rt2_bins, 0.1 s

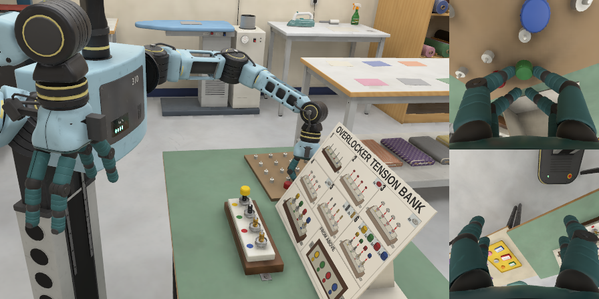R 260 -397 348, 0 0 -100, 0 100 0, 112, tips 19 -66 131, 19 66 131, -19 66 131, -19 -66 131. L 533 304 33, 0 -26 -97, 100 1 0, 22, tips 19 19 131, 19 -19 131, -19 -11 128, -19 9 128. Base. Camera 578 -807 660, -23 87 -44, 96 28 5

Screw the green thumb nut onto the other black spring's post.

0 128 128 128 128 128 128 0 128 128 128 128 128 128 128 128 128 128 128 128 128 128 131 128 128 128 240 128 128 128 128 128 128 128 128 128 128 128 128 128 128 128
